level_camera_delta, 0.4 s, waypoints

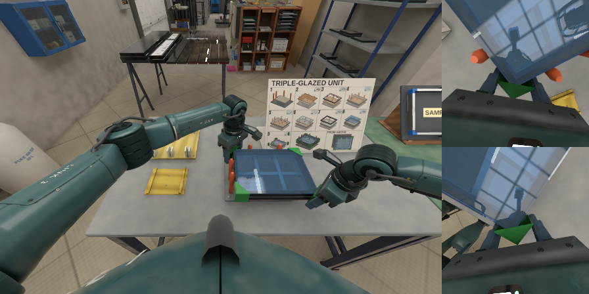R 294 463 240, -13 98 13, 71 0 70, 57. L 47 462 417, 3 100 -3, -70 0 -71, 58. Base. Head 0 45. Camera 548, 0 71 71, 100 0 0

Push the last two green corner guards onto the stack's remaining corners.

R485499511501500501488 L517500487499500499488
